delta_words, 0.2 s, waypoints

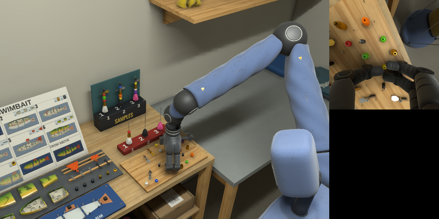R 75 1044 1041, 0 100 0, 15 0 -99, 1, tips 0 -13 158, 15 13 159, -15 7 158. Base. Camera 1937, 3 59 81, 100 -5 0

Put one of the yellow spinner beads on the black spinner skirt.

R up 5 tipaway 0 close 1t500503498i500496499m500501500 B499501500
